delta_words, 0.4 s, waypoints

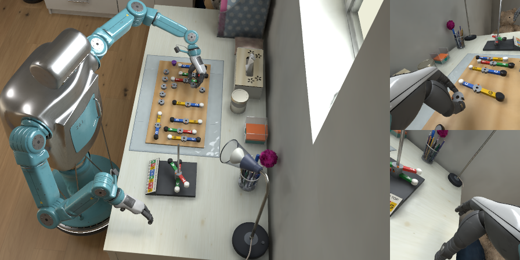R -171 1511 653, 0 100 0, 94 0 -34, 96, tips 15 -12 123, 21 106 124, 4 106 125. L 46 1550 1348, -27 91 -32, -76 0 65, 13, tips 15 -27 124, 15 -66 125, 6 -44 68. Base. Camera 1630, 3 82 57, 100 -3 0

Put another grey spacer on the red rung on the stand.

R down 1 near 1 tipaway 0 L left 11 up 55 near 86 ccw 5 close 13t502483495i503519494m500500496 B500500500
